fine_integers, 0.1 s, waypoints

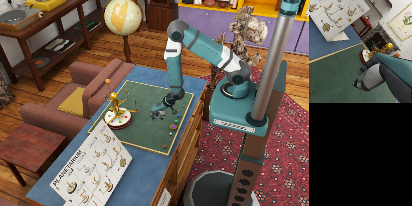R 453 61 133, 2 -7 -100, 98 21 1, 9, tips 15 30 125, 15 64 125, 6 44 74. Base. Camera 12 1090 1241, 30 -69 -66, -93 -37 -4
45342,6085,13269,19335,24013,-578,892,1491,2984,12463,1511,6364,12523,638,4389,7444,0,0,0

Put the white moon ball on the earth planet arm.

39009,5732,8976,20166,23398,-655,899,1509,3075,12444,1498,6415,12566,634,4378,7442,-1,0,-1
